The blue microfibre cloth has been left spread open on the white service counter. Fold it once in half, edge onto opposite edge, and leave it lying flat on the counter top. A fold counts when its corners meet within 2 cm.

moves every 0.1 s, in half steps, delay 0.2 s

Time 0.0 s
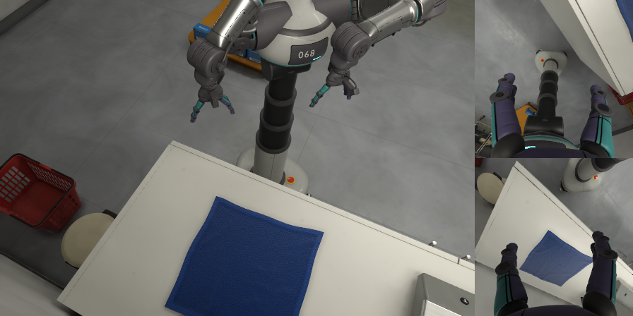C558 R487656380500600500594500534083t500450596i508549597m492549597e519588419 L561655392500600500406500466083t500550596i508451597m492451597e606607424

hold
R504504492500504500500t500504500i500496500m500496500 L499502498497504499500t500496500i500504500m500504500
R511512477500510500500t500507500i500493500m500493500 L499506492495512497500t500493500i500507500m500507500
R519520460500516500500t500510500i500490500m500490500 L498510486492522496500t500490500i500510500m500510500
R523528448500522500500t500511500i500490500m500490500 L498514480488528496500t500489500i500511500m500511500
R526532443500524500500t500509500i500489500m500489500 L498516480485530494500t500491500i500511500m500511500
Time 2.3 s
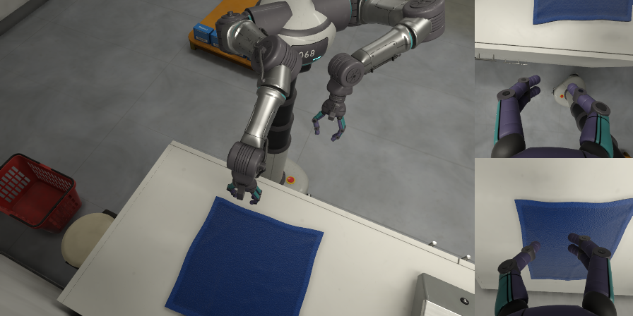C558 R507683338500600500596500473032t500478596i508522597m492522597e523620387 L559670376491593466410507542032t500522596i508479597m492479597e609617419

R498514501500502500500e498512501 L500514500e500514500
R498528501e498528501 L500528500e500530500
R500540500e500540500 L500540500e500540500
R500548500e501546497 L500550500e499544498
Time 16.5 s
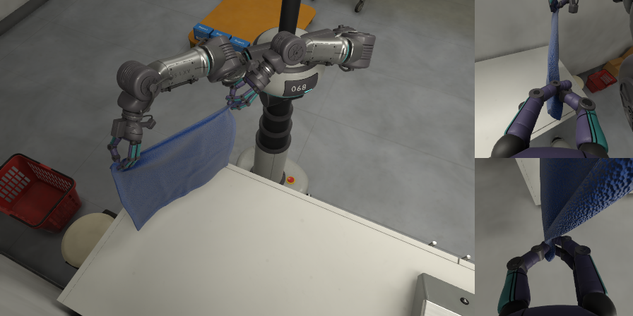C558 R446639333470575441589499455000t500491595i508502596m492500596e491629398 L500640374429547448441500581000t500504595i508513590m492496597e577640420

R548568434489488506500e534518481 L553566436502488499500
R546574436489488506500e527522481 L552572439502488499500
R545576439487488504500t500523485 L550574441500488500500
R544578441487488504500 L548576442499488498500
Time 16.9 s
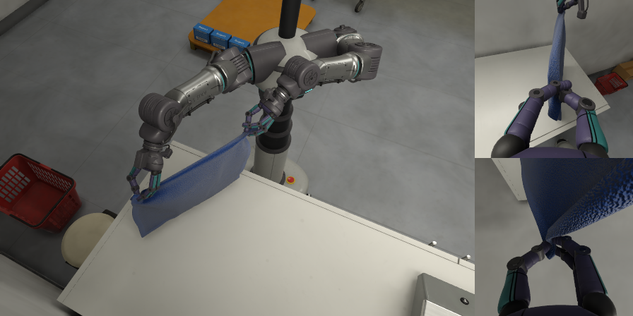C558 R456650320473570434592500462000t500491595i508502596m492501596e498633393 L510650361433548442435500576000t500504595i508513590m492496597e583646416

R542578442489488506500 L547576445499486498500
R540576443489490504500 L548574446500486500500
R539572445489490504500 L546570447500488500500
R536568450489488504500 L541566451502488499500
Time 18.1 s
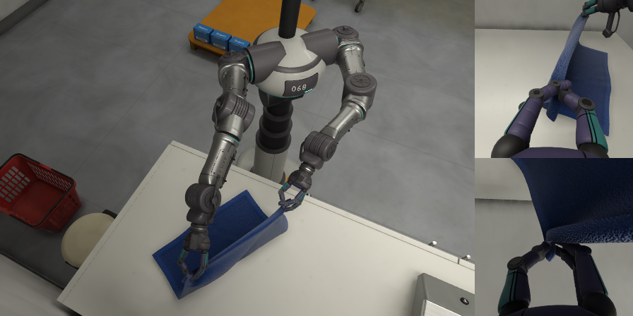C558 R478687291487549414599500485000t500491595i508503596m492501596e500655381 L532687333451548427417500556000t500504595i508514590m492495598e585666409

hold
hold
R486508509504508501500 L493508511504500499500
R476518516511514501500 L482516521506504498500
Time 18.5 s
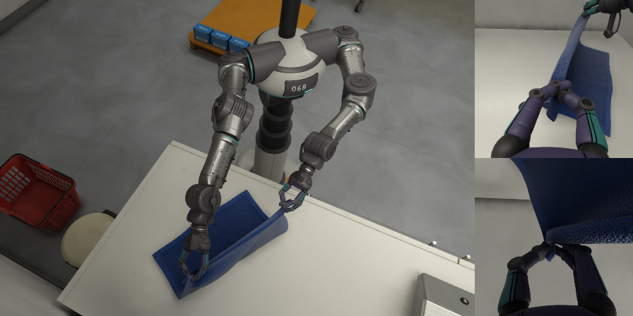C558 R479687291488548413599499486000t500491595i508503596m492501596e499655381 L532687332452548427417500555000t500504595i508514590m492495598e585666409

R466526526516520499500 L472524530505506496500
R459534530518524498500 L466534537505508496500
R458540533520526498500 L462540540508508498500
R458542533521526499500 L461542540508508499500
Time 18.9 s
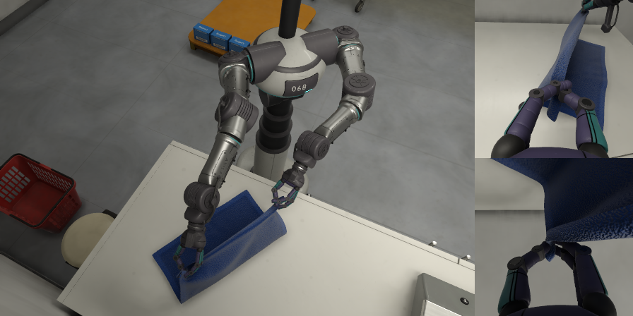C558 R474691295479556420597500475000t500491595i508503596m492501596e502655381 L527691337450551430418500558000t500504595i508514590m492495598e585667409

R459544530519526500500 L464544539509508501500
R461546530519524500500 L468546536511508503500
R464546526520522502500 L469546533511508503500
R468544523518522505500 L472544530512508504500
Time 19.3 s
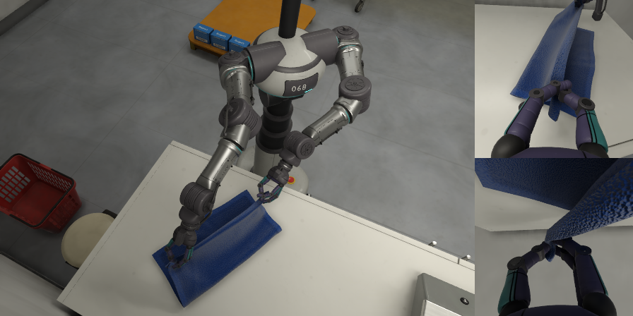C558 R465701302466568435590504458000t500491595i508502596m492501596e504660379 L519701345446555436422496563000t500504595i508514590m492495598e583669409

R473538519516518503500 L477538526510506505500
R478530516513512502500 L483530520508504504500
R484520509509508503500 L490520514505504503500
R489512506505506503500 L497512509504502501500
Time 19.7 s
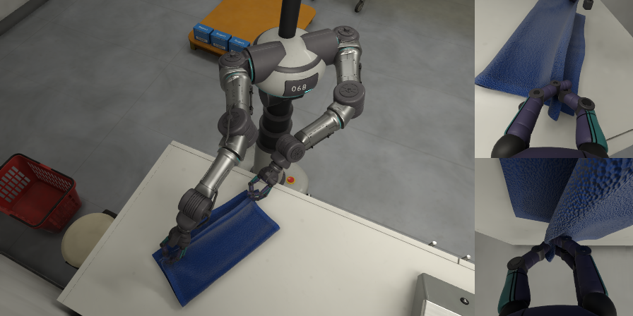C558 R459710307457575449584512446000t500491595i508502596m492501596e503668378 L513710351441558444426489566000t500503595i508514590m492495598e581674409

hold
hold
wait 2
R500500500 L500500500
hold
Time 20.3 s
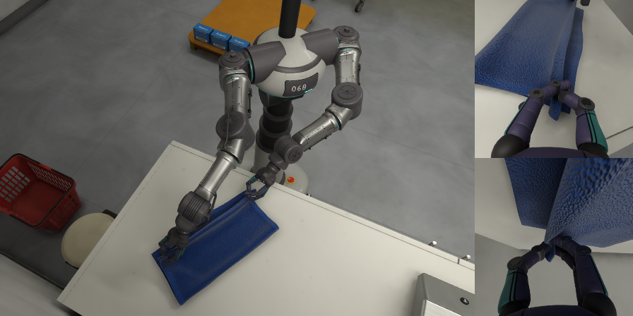C558 R458712308455576453582514444000t500491595i508502596m492501596e501671378 L511712352440559446426486566000t500503595i508514590m492495598e580675409

hold
hold
R500500500 L500500500
hold
hold
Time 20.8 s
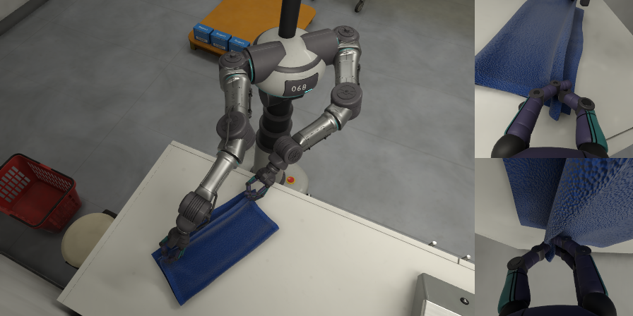C558 R458712308455576453582514444000t500491595i508502596m492501596e502671378 L511712352440559446426486566000t500503595i508514590m492495598e579676409

hold
Ri500481488m500482488 Lt500480485
Rt500515492i500490494m500491494 Lt500488492i500496501m500513492
Rt500500499i500506500m500507500 Lt500505499i500478506m500497498
Rt500489501i500517501m500518501 Lt500516501i500472506m500486499
Rt500487501i500518501m500519500 Lt500519502m500485499
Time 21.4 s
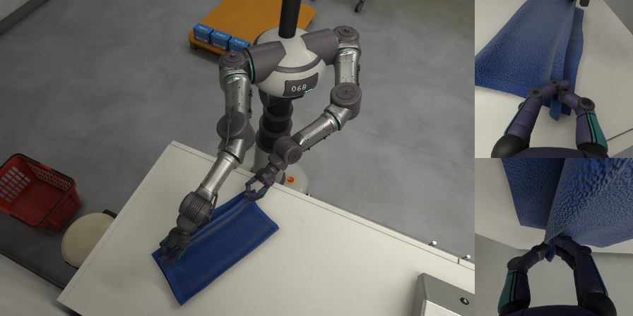C558 R459712308455576453582514444000t500491595i508502596m492502596e502671378 L511712352440559446426486566000t500503594i508511591m492495598e579676409

Rt500488501i500516500m500515500 Lt500523504i500473507m500486499
Rt500495501i500507500m500507500 Lt500511502m500493500
R501498502t500499500i500501500m500501500 Lt500502500m500498500
Rt500501500 Lm500501500
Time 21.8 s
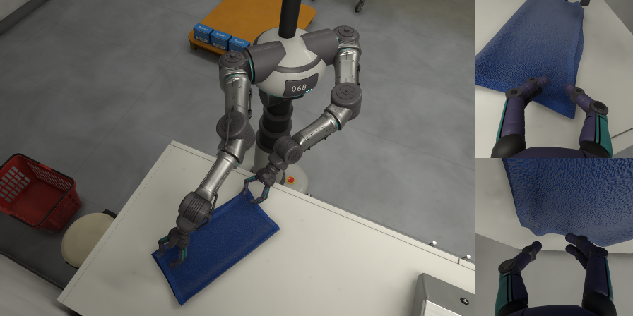C558 R458712308454576453582515444030t500479596i508520597m492520597e501671378 L511712352440559446426486566027t500521596i508486596m492480596e579676409

Li500498500
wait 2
R497482505t500498500i500502500m500502500 L504480507t500502500i500497500m500498500
R497460511t500494500i500506500m500506500 L509460516t500506500i500494500m500494500
R504440526499500498500t500491500i500509500m500509500 L522440529t500509500i500491500m500491500
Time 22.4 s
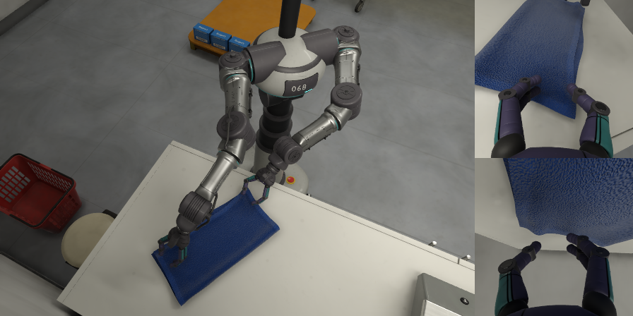C558 R458712308454576453582515444029t500479596i508520597m492520597e502671378 L511712352440559446426486566030t500521596i508480597m492480596e579676409

R511428541497500497500t500489500i500511500m500511500 L534428539497500499500t500511500i500489500m500489500
R516428549494500496500t500489500i500512500m500512500 L546428550494500496500t500511500i500488500m500489500
R517438553493500492500t500492500 L552438557493500492500
R516452556494500489500 L557452559492500490500i500495500
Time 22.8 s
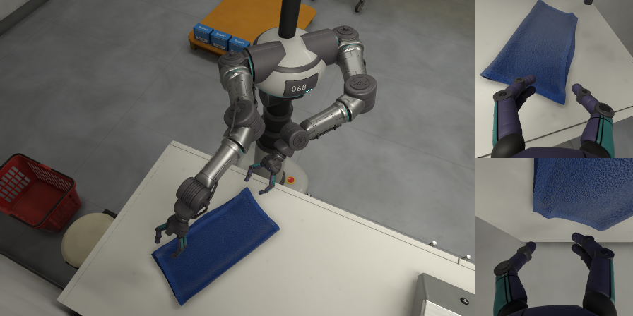C558 R459700314456576452582513444045t500471596i508527597m492528597e508659380 L516700357441559445426487566046t500529596i508472597m492472597e588666409

R516464554494500489500 L557462557493500492500e568468526
R513474546495500491500 L548474550494500494500
R511484534496500493500e505460528 L535486537496502493500
R506494517496500495500 L520494521
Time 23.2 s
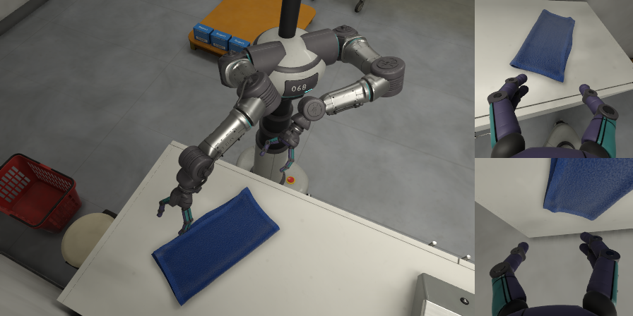C558 R463689325461576449583504444061t500464596i508536597m492536597e516644388 L528689370444559442425496567061t500536596i508464597m492465597e603655414

L506498506499500498500
R498500501
hold
hold
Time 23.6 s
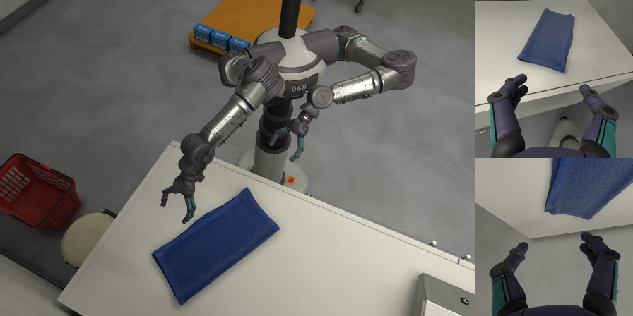C558 R464687330464576446583500444061t500463596i508536597m492536597e516638392 L533687375446559441426500567061t500537596i508464597m492465597e609653417

hold
hold
hold
hold
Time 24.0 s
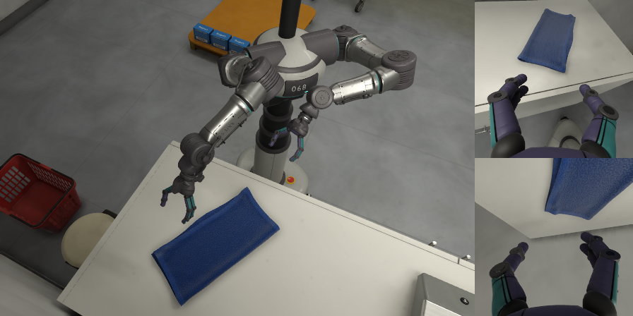C558 R464687330464576447583500444061t500463596i508536597m492536597e516638392 L533687374446560440426500567061t500537596i508464597m492465597e608653417

hold
hold
hold
hold
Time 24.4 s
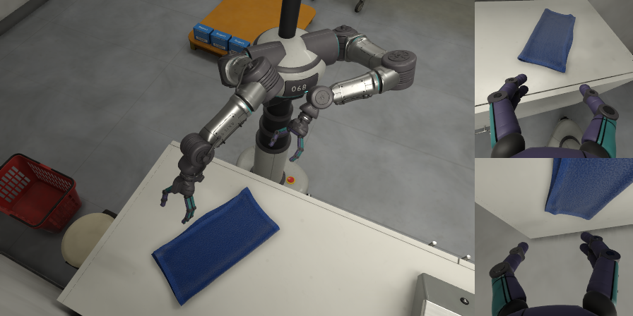C558 R464687330464576447583500444061t500463596i508536597m492536597e516638392 L533687374446560441426500567061t500537596i508464597m492465597e608653417

done
